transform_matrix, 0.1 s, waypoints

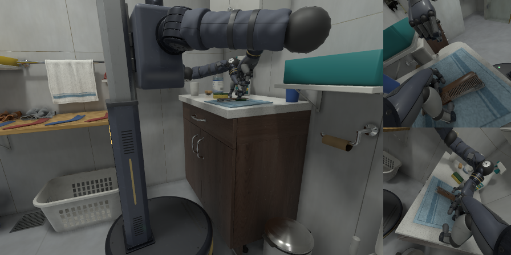R 398 -117 953, 0 0 -100, 27 96 0, 14, tips 17 26 106, 17 67 108, 6 43 74, -10 40 66, -21 39 59. L 466 34 878, -20 1 -98, 8 100 0, 35, tips 16 -12 110, 16 -81 111, 6 -43 74, -10 -41 66, -22 -39 59. Base. Camera -173 -810 1000, 40 88 -26, 91 -42 -3
right matrix: -0.964 0.265 0.001 0.398 0.265 0.964 0.003 -0.117 0.000 0.003 -1.000 0.953; gripper: 0.014; thumb: 0.017 0.026 0.106; index: 0.017 0.067 0.108; middle: 0.006 0.043 0.074; ring: -0.010 0.040 0.066; little: -0.021 0.039 0.059
left matrix: -0.976 0.076 -0.203 0.466 0.075 0.997 0.014 0.034 0.203 -0.001 -0.979 0.878; gripper: 0.035; thumb: 0.016 -0.012 0.110; index: 0.016 -0.081 0.111; middle: 0.006 -0.043 0.074; ring: -0.010 -0.041 0.066; little: -0.022 -0.039 0.059
base: 0.000 0.000 0.000

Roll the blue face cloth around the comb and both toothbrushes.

right matrix: -0.964 0.265 0.001 0.395 0.265 0.964 0.003 -0.106 0.000 0.003 -1.000 0.952; index: 0.017 0.068 0.108; middle: 0.006 0.044 0.074; little: -0.021 0.040 0.060
left matrix: -0.976 0.077 -0.203 0.469 0.075 0.997 0.014 0.035 0.203 -0.002 -0.979 0.894; thumb: 0.015 -0.012 0.110; little: -0.021 -0.039 0.059
